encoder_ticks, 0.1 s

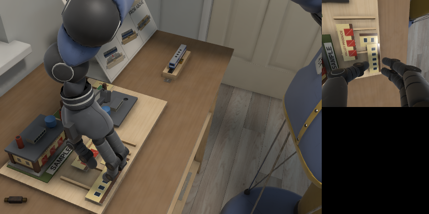R joints 121 -2 -117 90 -56 41 32, 686 232 84, -18 8 -98, -88 44 20, 32, tips 0 -28 176, 15 27 178, -15 27 178. Torso joints 499. Camera 562 670 667, 0 -74 -67, -100 -6 6
3422,2026,722,3069,1411,2509,2413,32,0,-28,176,15,27,178,-15,27,178,499

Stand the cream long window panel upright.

3427,2014,707,3055,1417,2539,2341,35,0,-30,177,15,28,179,-15,28,179,499
